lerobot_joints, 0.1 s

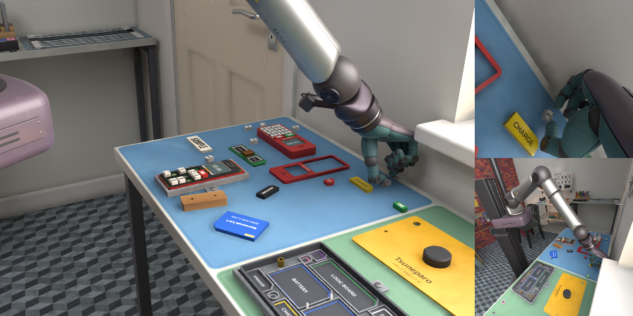R joints 33 70 -3 71 56 -1 -78, 609 -393 8, -9 -28 -96, 96 -29 0, 9, tips 17 29 106, 18 64 107, 6 44 74, -10 40 66, -22 39 59. Torso joints 746. Base. Camera -260 -647 450, 76 51 -41, 56 -83 0
{"j1.pos": 33.3, "j2.pos": 69.9, "j3.pos": -2.5, "j4.pos": 70.6, "j5.pos": 55.7, "j6.pos": -1.0, "j7.pos": -77.9, "grip.pos": 10, "thumb_x.pos": 17.0, "thumb_y.pos": 29.5, "thumb_z.pos": 106.1, "index_x.pos": 17.7, "index_y.pos": 63.8, "index_z.pos": 107.4, "middle_x.pos": 5.8, "middle_y.pos": 43.5, "middle_z.pos": 74.4, "ring_x.pos": -10.0, "ring_y.pos": 40.2, "ring_z.pos": 65.8, "little_x.pos": -21.5, "little_y.pos": 39.3, "little_z.pos": 59.3, "t1.pos": 745.9, "forward.pos": 0.0, "left.pos": 0.0, "turn_left.pos": 0.0}

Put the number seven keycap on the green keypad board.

{"j1.pos": 33.8, "j2.pos": 70.6, "j3.pos": -1.9, "j4.pos": 70.0, "j5.pos": 55.3, "j6.pos": -1.3, "j7.pos": -78.1, "grip.pos": 10, "thumb_x.pos": 17.0, "thumb_y.pos": 29.4, "thumb_z.pos": 106.1, "index_x.pos": 17.8, "index_y.pos": 63.2, "index_z.pos": 107.3, "middle_x.pos": 5.7, "middle_y.pos": 43.6, "middle_z.pos": 74.6, "ring_x.pos": -10.1, "ring_y.pos": 40.3, "ring_z.pos": 65.9, "little_x.pos": -21.3, "little_y.pos": 39.3, "little_z.pos": 59.3, "t1.pos": 746.0, "forward.pos": -0.2, "left.pos": -0.1, "turn_left.pos": 0.0}
